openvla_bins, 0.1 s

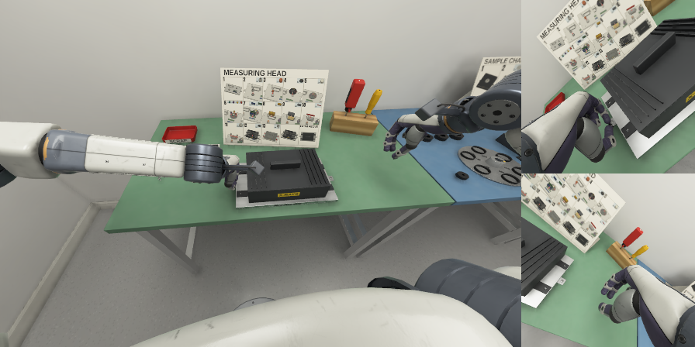R 366 -63 478, 0 65 76, -2 -76 65, 14, tips 15 33 125, 24 61 125, 7 62 125, -10 40 66, -21 39 59. L -83 28 555, 2 64 77, -8 76 -64, 0, tips 17 -35 107, 19 -54 109, 6 -44 70, -10 -41 63, -21 -40 57. Base. Head -13 49. Camera 507, 0 -66 -76

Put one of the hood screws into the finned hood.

128 128 128 128 128 128 36 128 128 128 128 128 128 128 128 128 128 128 128 128 128 128 130 134 134 129 130 129 0 128 128 128 128 128 128 128 128 128 128 128 128 128 128 128 128 128 128 128 128
